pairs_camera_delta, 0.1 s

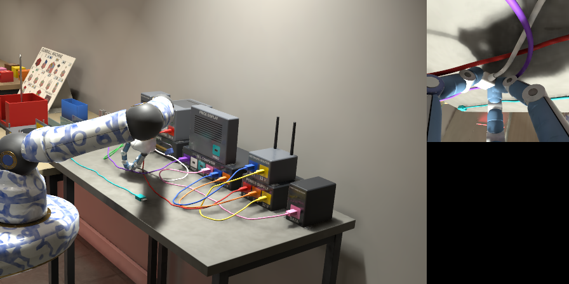R -272 79 1898, -46 75 49, -51 23 -83, 8, tips 0 -27 146, 0 1 145, -8 0 148. Base. Camera 653, 6 -96 -28

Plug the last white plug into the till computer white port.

position x=+0 y=-1 z=+0 rotation rx=-0.1 ry=+0.0 rz=+0.1 grip=+25 thumb thumb_x=+0 thumb_y=+29 thumb_z=-15 index index_x=-31 index_y=-18 index_z=-32 middle middle_x=+40 middle_y=-18 middle_z=-38 | base forward=+0 left=+0 turn_left=+0.0
